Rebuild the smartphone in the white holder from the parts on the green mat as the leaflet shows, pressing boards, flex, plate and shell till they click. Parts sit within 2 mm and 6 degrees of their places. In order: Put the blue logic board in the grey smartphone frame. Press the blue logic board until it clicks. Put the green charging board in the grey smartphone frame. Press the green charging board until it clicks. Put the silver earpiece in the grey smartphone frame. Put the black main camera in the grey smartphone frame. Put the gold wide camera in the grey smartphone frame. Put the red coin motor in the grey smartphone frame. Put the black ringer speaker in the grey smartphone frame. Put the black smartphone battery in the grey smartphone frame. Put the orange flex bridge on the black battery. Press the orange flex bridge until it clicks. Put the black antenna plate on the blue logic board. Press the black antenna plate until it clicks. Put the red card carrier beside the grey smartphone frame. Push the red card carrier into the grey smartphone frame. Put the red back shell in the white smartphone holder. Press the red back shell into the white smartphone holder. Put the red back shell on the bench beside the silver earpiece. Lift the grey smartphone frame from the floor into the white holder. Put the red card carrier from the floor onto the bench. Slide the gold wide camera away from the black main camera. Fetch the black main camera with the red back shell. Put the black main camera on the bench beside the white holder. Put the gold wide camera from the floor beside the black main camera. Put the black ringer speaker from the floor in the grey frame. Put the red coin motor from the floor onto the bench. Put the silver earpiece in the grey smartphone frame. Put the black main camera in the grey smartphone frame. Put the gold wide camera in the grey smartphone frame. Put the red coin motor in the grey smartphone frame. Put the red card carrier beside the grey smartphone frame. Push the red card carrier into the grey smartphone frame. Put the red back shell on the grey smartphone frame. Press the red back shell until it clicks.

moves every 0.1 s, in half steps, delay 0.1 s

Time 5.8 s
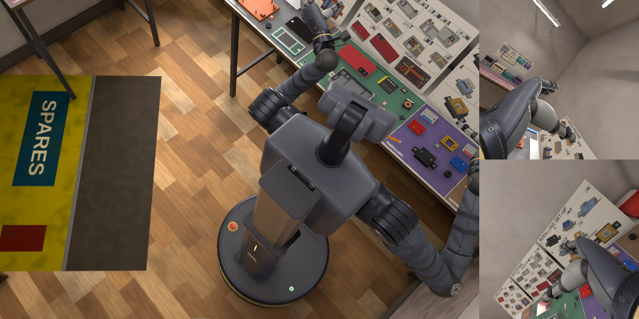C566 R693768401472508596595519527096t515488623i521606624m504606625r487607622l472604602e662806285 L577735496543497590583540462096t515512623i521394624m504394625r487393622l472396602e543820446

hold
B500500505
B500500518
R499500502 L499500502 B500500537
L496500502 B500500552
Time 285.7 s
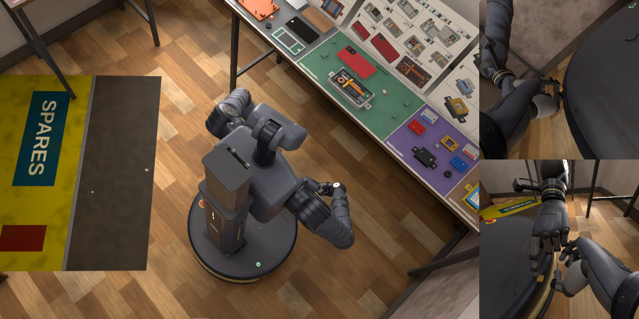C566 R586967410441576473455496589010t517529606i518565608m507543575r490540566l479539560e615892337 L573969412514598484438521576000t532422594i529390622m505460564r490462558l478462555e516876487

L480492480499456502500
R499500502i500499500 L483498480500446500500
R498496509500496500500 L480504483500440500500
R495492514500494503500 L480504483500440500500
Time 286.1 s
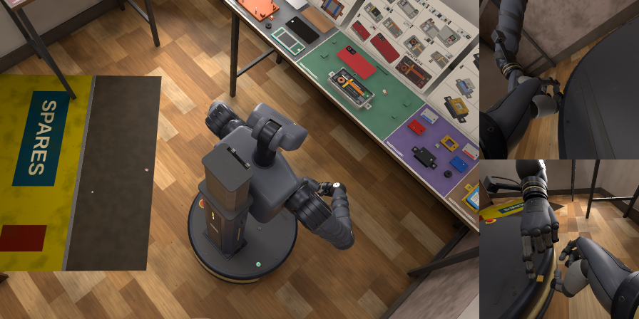C566 R586967410441576473455496589010t517529606i518565608m507543575r490540566l479539560e615892337 L570968408517598488416521551000t532422594i529390622m505460564r490462558l478462555e493888478

R496490520500494503500 L480504483500442500500e391538364
R496490520500492503500 L482504484502446501500e414524365
R494490522500492503500 L486502488502456501500e439512388
R493492520500494503500 L491502492503470500500
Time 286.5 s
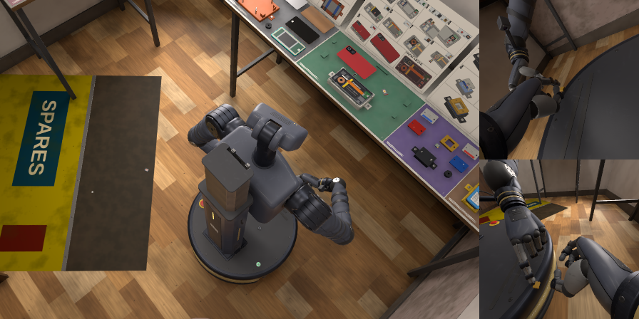C566 R584965414441575470450495586010t517529606i518564608m507543575r490540566l479539560e615892341 L566969405519598494403520513000t532422594i529390622m505460564r490462558l478462555e470897451

R498496511499496502500 L497500495501486498500
hold
R500500500
L500500500
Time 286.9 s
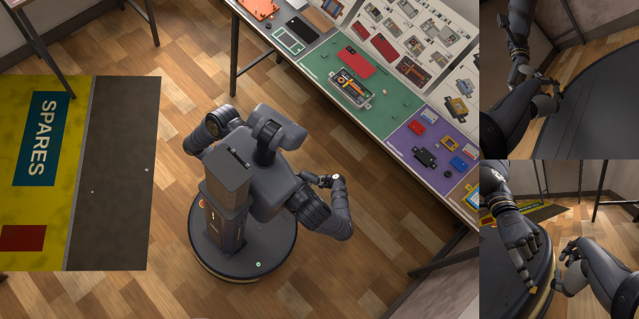C566 R584964416441574469448494585010t517529606i518564608m507543575r490540566l479539560e615892345 L565969404520598497402520504000t532422594i529390622m505460564r490462558l478462555e465897440

hold
L500506500503498500500
L500516497504498498500
L501518496504500498500
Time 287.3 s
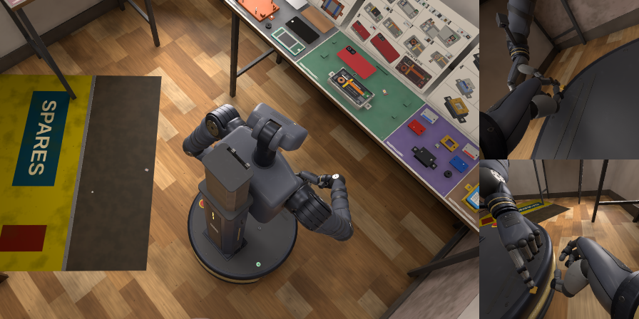C566 R584964416441574469448495585010t517529606i518564608m507543575r490540566l479539560e615892345 L565970404520598498402520504000t532422594i529390622m505460564r490462558l478462555e465897439

L501516498
L500510500
hold
L497500503i500499499
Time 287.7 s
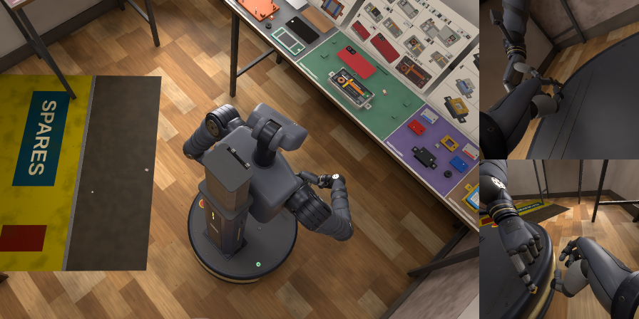C566 R584964416441574469448495585010t517529606i518564608m507543575r490540566l479539560e615892345 L565972404521598499402521504000t532422594i529390622m505460564r490462558l478462555e465898436

L495500509
L492500515i499501500
L493500517
L493500517i500501500
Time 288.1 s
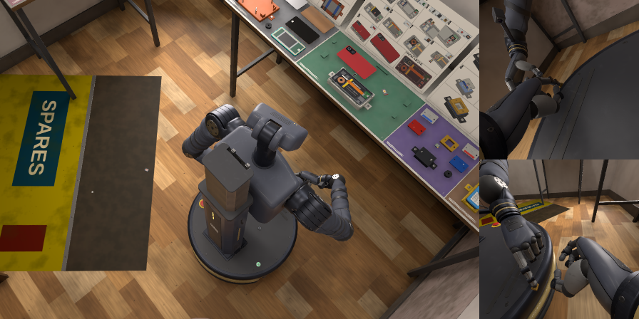C566 R584964416441574469448495585010t517529606i518564608m507543575r490540566l479539560e615892345 L564972406521598499402521504000t532422594i529389621m505460564r490462558l478462555e464897437

L494500516
L492500515
L492500515
L492500515
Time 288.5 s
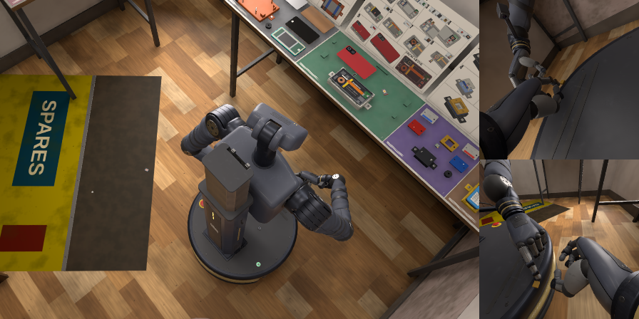C566 R584964416441574469448495585010t517529606i518564608m507543575r490540566l479539560e615892345 L563972409521598499402521504000t532422594i529390621m505460564r490462558l478462555e463896440

L493500517
L493500517
L494500516
L494500516
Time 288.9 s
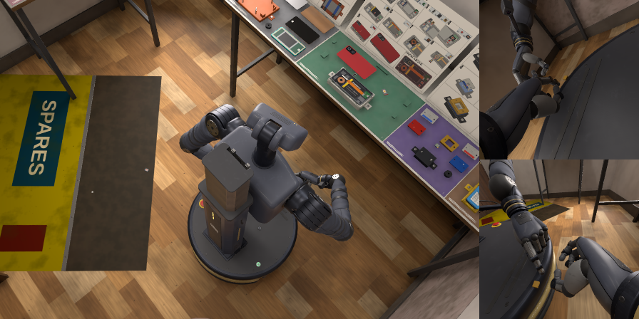C566 R584964416441574469448495585010t517529606i518564608m507543575r490540566l479539560e615892345 L561973413521598499402521504000t532422594i529390621m505460564r490462558l478462555e461895443

L493500517
L491500516
L492500515
L492500515
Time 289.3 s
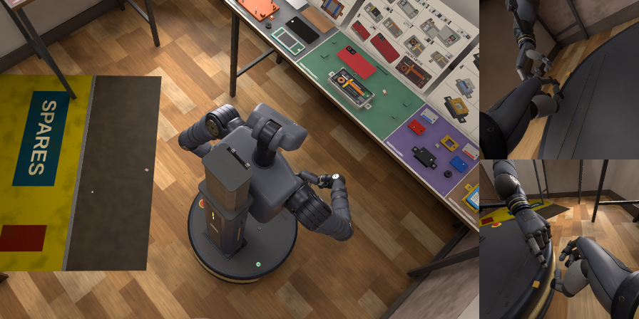C566 R584964416441574469448495585010t517529606i518564608m507543575r490540566l479539560e615892345 L559972416521598499402521504000t532422594i529390621m505460564r490462558l478462555e460894445

L494500516
L495500512
hold
hold
